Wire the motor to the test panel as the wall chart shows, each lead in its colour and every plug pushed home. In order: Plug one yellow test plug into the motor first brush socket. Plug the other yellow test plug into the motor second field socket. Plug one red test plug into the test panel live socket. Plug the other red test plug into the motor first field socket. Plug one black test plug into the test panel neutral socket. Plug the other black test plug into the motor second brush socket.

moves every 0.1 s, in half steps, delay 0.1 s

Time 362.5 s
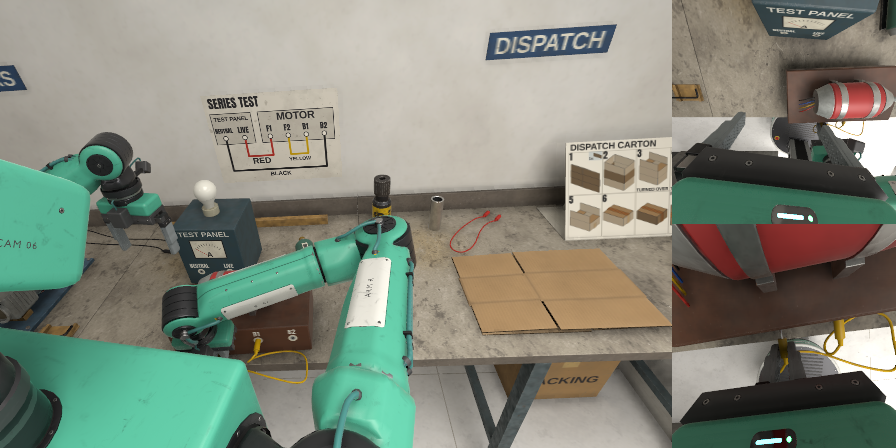C535 R424668368499597526600500503011e514599370 L391615399500600500598500481110e310600376

R498498504
R501498506502500500500
R503500506
R502500504
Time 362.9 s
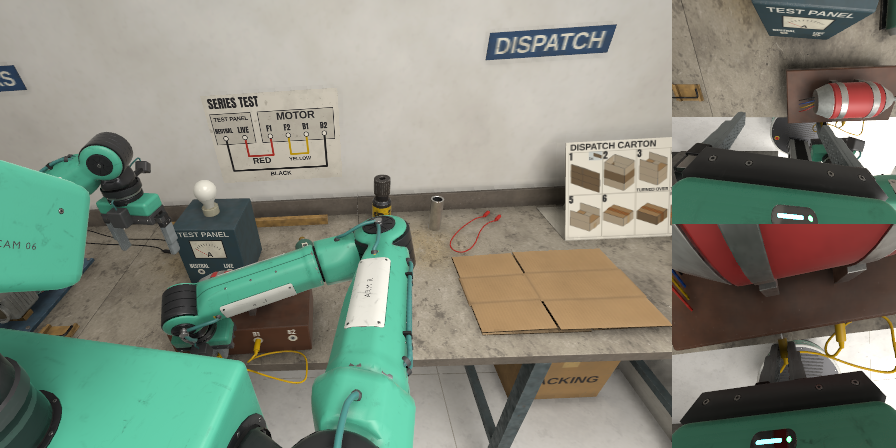C535 R423668369499597526600500503011e514599370 L391615398500600500598500481110e310600376

hold
hold
hold
hold
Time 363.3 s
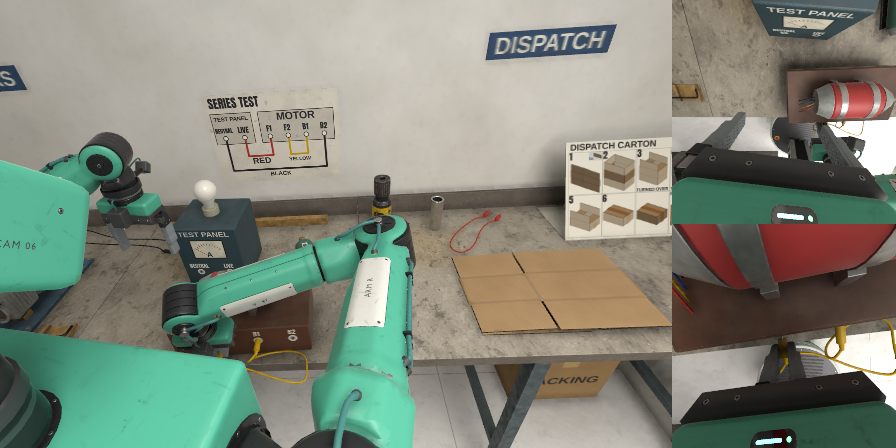C535 R424668369499597526600500503011e514599370 L391615399500600500598500481110e310600376

R502500504
R501500506
R501500508
R501500510
R501500512
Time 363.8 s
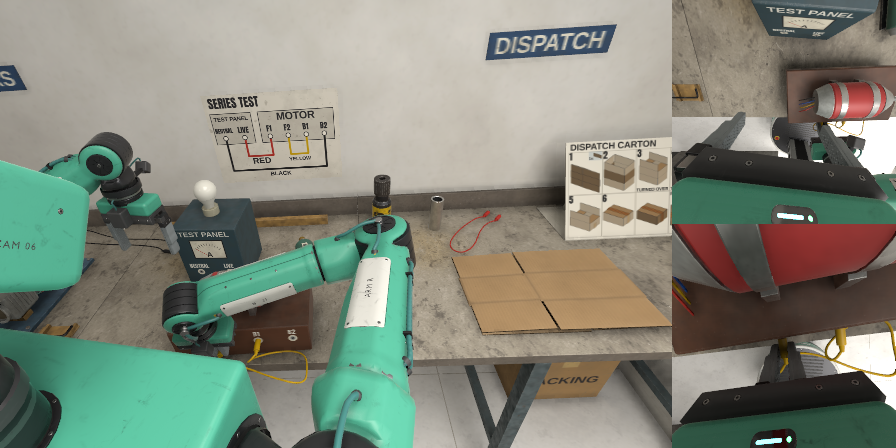C535 R423668370499597526600500503011e514599370 L391615398500600500598500481110e310600376

R502500514
R502500516
R502500514
R501500512
